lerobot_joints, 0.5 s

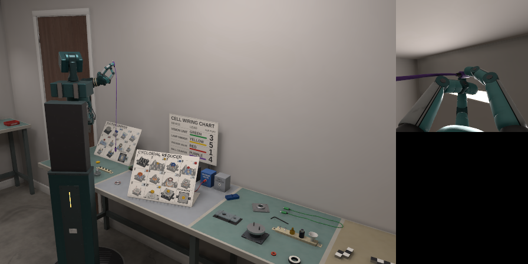R joints -9 59 138 -90 -80 -19, 365 -161 1627, 8 -64 76, -7 76 65, 17, tips 0 22 125, 12 7 155, -12 7 154. Torso joints 746. Base. Camera -1874 -693 1805, 96 -3 -28, -2 -100 3
{"j1.pos": -9.0, "j2.pos": 59.5, "j3.pos": 138.4, "j4.pos": -89.9, "j5.pos": -80.0, "j6.pos": -19.2, "grip.pos": 11, "thumb_x.pos": 0.0, "thumb_y.pos": 22.1, "thumb_z.pos": 124.6, "index_x.pos": 12.1, "index_y.pos": 7.0, "index_z.pos": 154.8, "middle_x.pos": -12.0, "middle_y.pos": 6.9, "middle_z.pos": 154.2, "t1.pos": 745.8, "forward.pos": 0.0, "left.pos": 0.0, "turn_left.pos": 0.0}

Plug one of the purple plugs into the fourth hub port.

{"j1.pos": 2.4, "j2.pos": 61.7, "j3.pos": 141.6, "j4.pos": -93.6, "j5.pos": -81.9, "j6.pos": -19.5, "grip.pos": 1, "thumb_x.pos": 0.0, "thumb_y.pos": 21.6, "thumb_z.pos": 124.5, "index_x.pos": 0.0, "index_y.pos": -0.1, "index_z.pos": 148.8, "middle_x.pos": -1.0, "middle_y.pos": -0.1, "middle_z.pos": 148.0, "t1.pos": 745.7, "forward.pos": 0.0, "left.pos": 0.0, "turn_left.pos": 0.0}
